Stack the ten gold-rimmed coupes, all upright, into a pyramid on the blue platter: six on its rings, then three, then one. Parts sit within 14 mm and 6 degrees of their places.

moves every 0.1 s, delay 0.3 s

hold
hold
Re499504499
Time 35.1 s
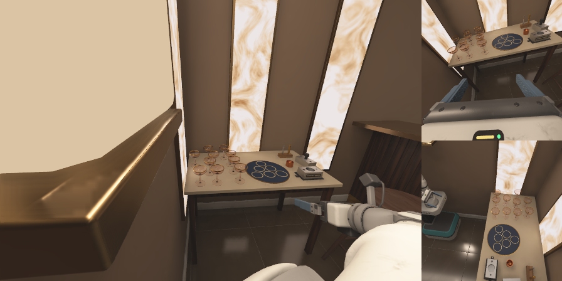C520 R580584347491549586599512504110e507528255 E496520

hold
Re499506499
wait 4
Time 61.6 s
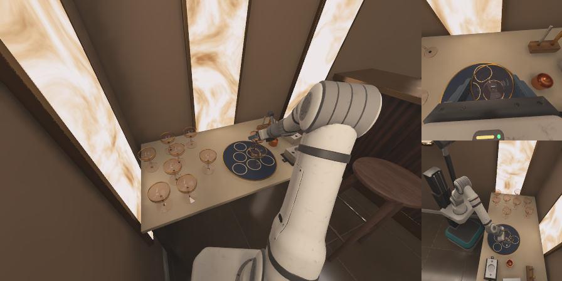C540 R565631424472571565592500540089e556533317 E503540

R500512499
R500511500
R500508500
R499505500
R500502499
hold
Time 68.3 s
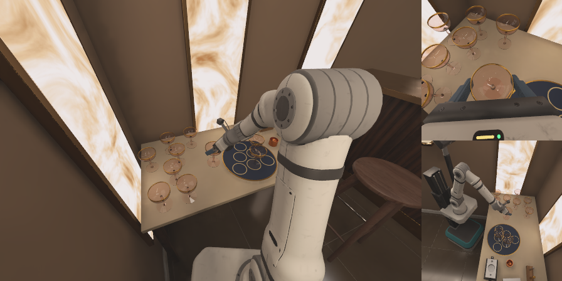C540 R502628396447576538557499582088e535524302 E503540

R550502524500493500500
R549503523500493500500
R543506520500495500500
R533509516501497500500
R520508510
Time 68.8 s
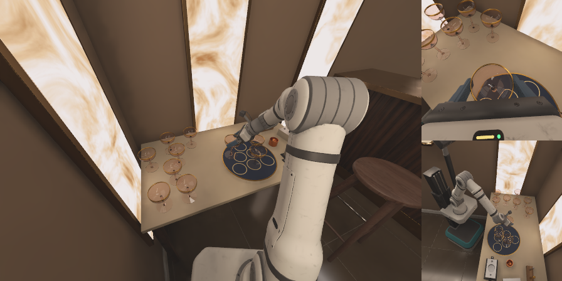C540 R528627408441576529545500589088e546530314 E503540

R509505504
R502502501
hold
hold
R500505499
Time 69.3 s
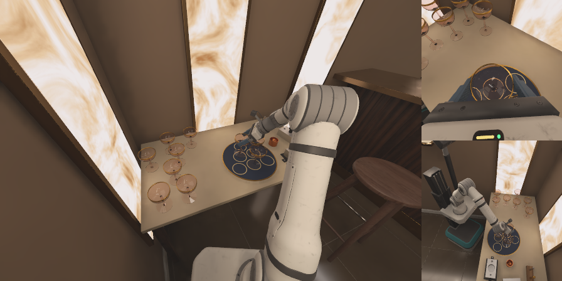C540 R541630414440575527541499591088e554537323 E503540

R500511498
R500514499
R500513499
R500510499
R500507499
R500503500
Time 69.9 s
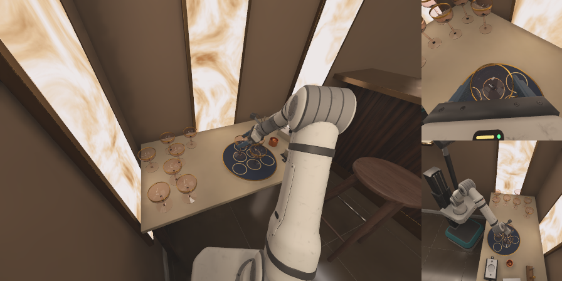C540 R541634414440575528541499591088e554538324 E503540

hold
hold
R500500500500500500522
hold
hold
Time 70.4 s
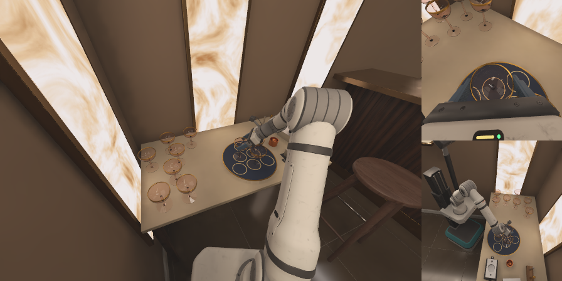C540 R541638414440575528541499591088e555539326 E503540

hold
hold
hold
hold
hold
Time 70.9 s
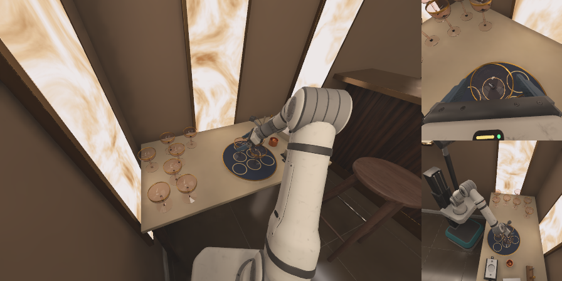C540 R541638414440575528541499591110e555539326 E503540

R502492499
R501485499
R494481501
R483482504
R470485509500501500500
R459488513501503501500
R453492515501505503500
R451494516501507503500
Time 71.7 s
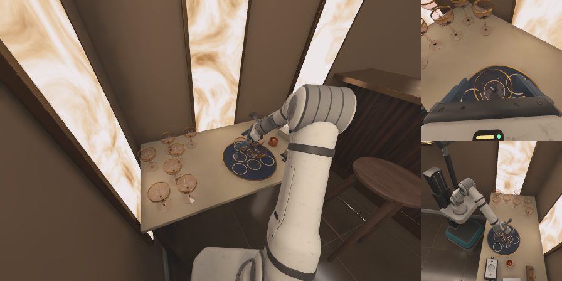C540 R538631415440575527541499591110e553537323 E503540

R451496517502507503500
R450497517502507503500
R451499517502507504500
R451499517502508504500
R451500517503508503500
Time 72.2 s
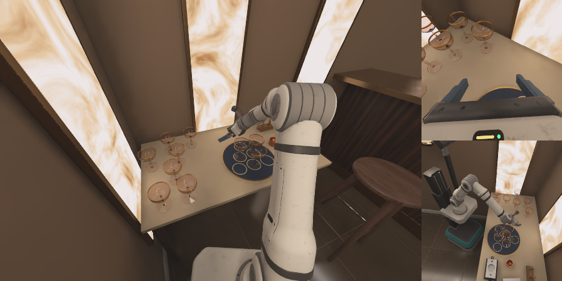C540 R514627422440573534549500587110e542536323 E503540

R451500517503507503500
R452501516502506503500
R456503516502505502500
R464505513
R474506510
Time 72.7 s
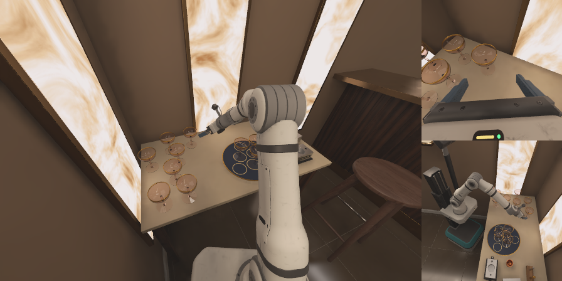C540 R489627431441568545560500580110e531538327 E503540

R486505506
R494503502
hold
hold
hold
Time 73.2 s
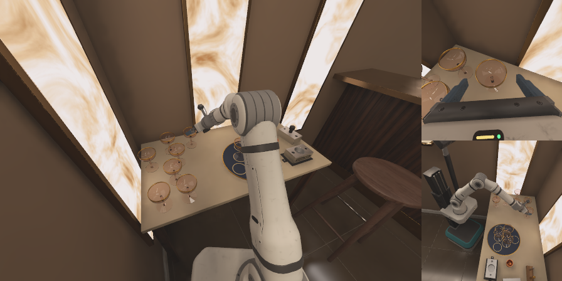C540 R472629437442566548564500577110e523543331 E503540

R494507505
R486513510
R482519514
R483517514
R487513510
